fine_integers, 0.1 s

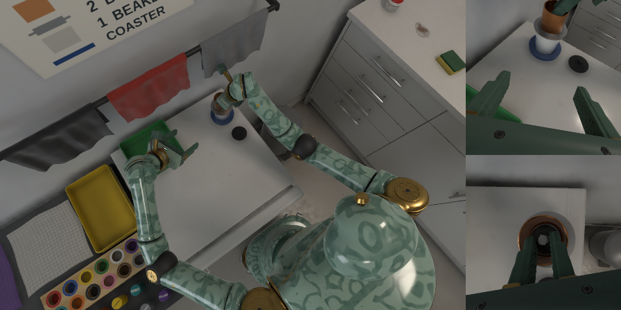R 712 -48 982, 45 12 -88, 26 -97 0, 17. L 644 154 1009, 31 -76 -57, -93 -38 1, 80. Base. Camera 299 198 1795, 25 -18 -95, -57 -82 0
71195,-4766,98247,-29677,-3876,-7350,1740,64420,15446,100896,19926,-13358,10360,8007,0,0,0

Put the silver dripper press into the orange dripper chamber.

71266,-4753,98569,-29673,-3878,-7353,2740,64411,15440,100906,19926,-13358,10361,8007,1,-4,0
